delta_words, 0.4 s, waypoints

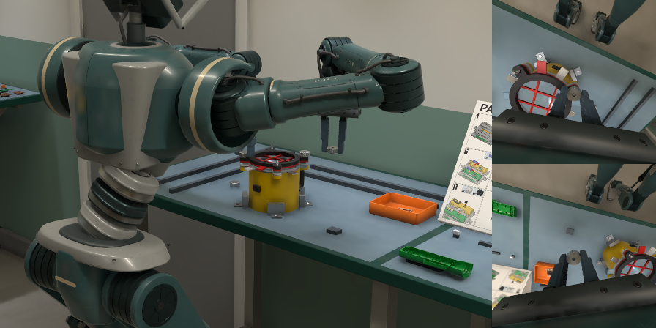R 194 463 1732, 0 100 1, -96 0 27, 24. L 0 519 1900, 0 100 1, -84 0 54, 25. Base. Camera 659, 0 28 96, 100 -1 0

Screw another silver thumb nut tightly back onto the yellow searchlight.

R left 1 close 24 L up 2 near 1 cw 57 close 25 B500500500
